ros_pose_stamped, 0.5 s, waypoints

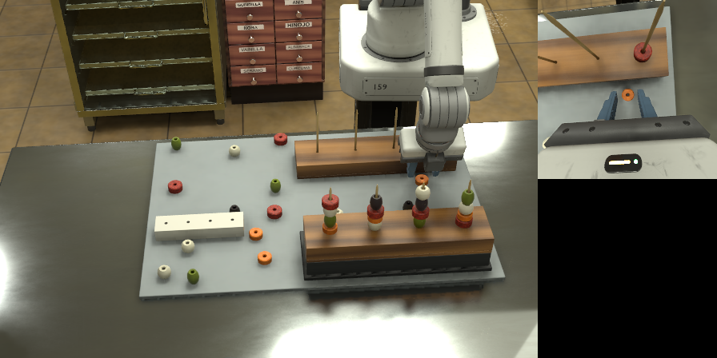R 484 23 944, -37 -4 -93, -9 100 -1, 36. Camera 1651 -162 1930, -75 -7 -65, -6 100 -4
pose: {position: {x: 0.4844, y: 0.0231, z: 0.9440}, orientation: {x: 0.046, y: -0.980, z: 0.012, w: 0.191}}
gripper: {position: 0.0357}

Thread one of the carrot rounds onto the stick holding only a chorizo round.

pose: {position: {x: 0.4839, y: 0.0236, z: 0.9270}, orientation: {x: 0.046, y: -0.980, z: 0.012, w: 0.191}}
